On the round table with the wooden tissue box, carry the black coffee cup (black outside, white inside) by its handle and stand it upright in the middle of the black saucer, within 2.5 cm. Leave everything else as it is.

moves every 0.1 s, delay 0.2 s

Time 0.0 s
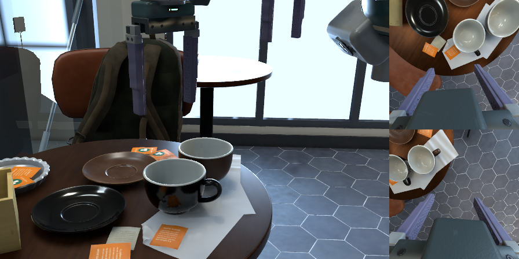C520 R542528455500600500575500566080e585489482 L489545398500600500575500566080e505493346

hold
L504505502500498500500
L509513505500494500500
L515523509500489500500
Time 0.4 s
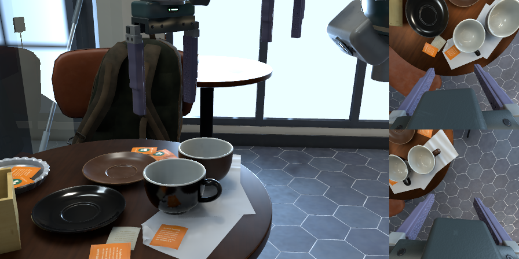C520 R542528455500600500575500566080e585489482 L489545398500600500574500567080e505493346

L519530513500486500500
L523534515500484500500
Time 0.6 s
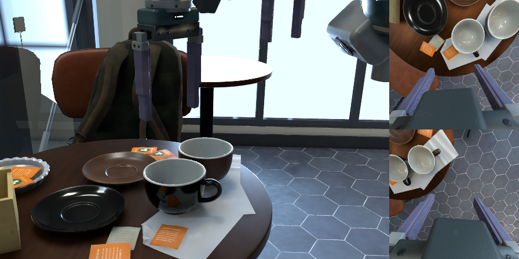C520 R542528455500600500575500566080e585489482 L492550400500600500569500572080e505494346

L524536515500483500500
L524535515501483500500
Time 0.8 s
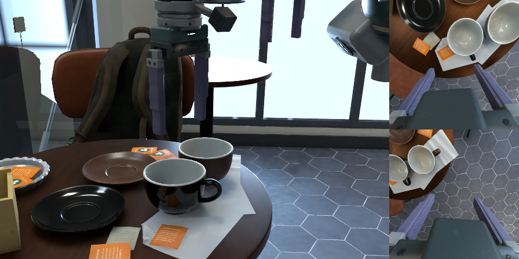C520 R542528455500600500575500566080e585489482 L497557403500600499561500579080e504495348

L522533514501484500500
L518528511500486500500
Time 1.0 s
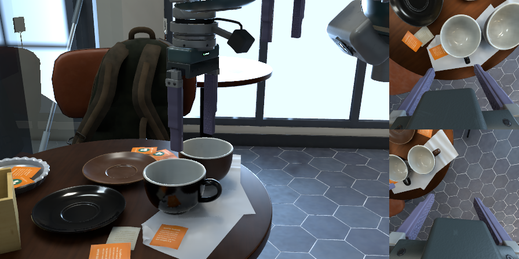C520 R542528455500600500575500566080e585489482 L502564406500600500551500586080e503498351

L514522509500489500500
L509513506501493500500
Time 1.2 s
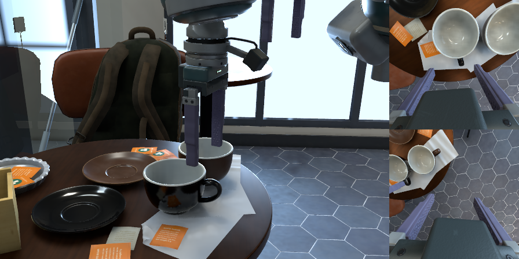C520 R542528455500600500575500566080e585489482 L506570409500600500542501591080e501501354

hold
L501501500
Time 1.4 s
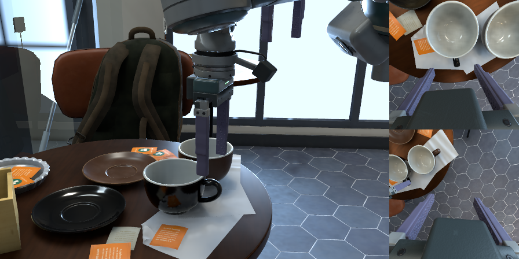C520 R542528455500600500575500566080e585489482 L508573410500600500536500593080e501502356

hold
hold
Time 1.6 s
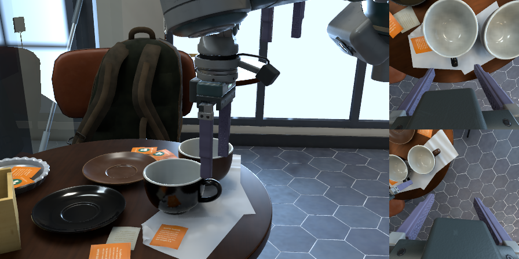C520 R542528455500600500575500566080e585489482 L508574410500600500536500593080e501502356

L500512501499499500500
L500525501499498499460
L501534501500498499460
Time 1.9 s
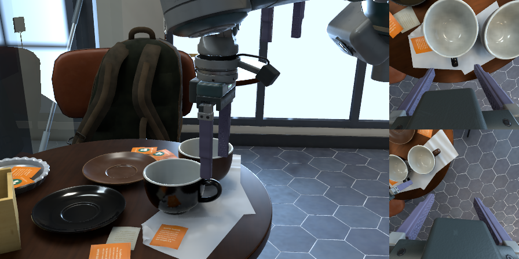C520 R542528455500600500575500566080e585489482 L508574410500600500536500593080e501503356

L501535500500498500460
L501528500500499500460
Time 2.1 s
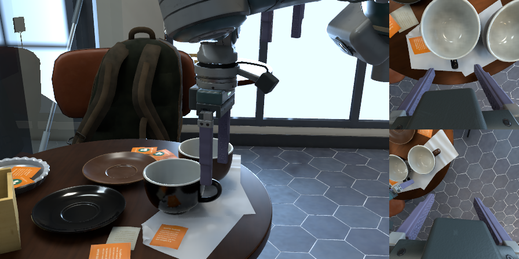C520 R542528455500600500575500566080e585489482 L508580410501600499534500594080e501506358

L500520501500499500460
L500510500501500500460
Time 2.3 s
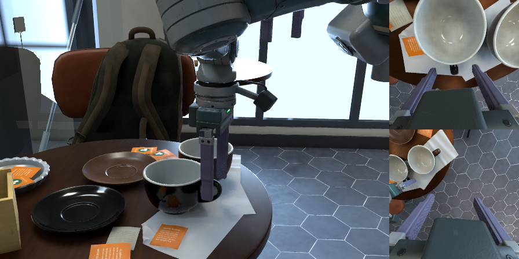C520 R542528455500600500575500566080e585489482 L509587410501600499533501594063e501508359

L500503500501500501460
L500500500500500500460
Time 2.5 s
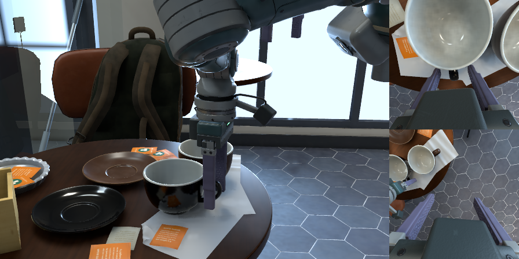C520 R542528455500600500575500566080e585489482 L508591410501600499533501595045e501509360

hold
L500499501500500500500
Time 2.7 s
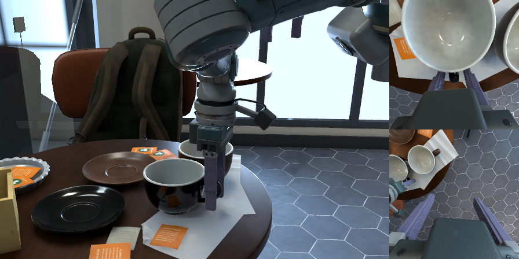C520 R542528455500600500575500566080e585489482 L508591410500600500533500595027e501509360

L500499500
hold
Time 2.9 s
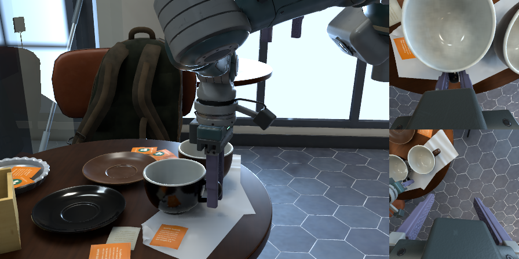C520 R542528455500600500575500566080e585489482 L508591410501600500533500595015e501509360

hold
hold
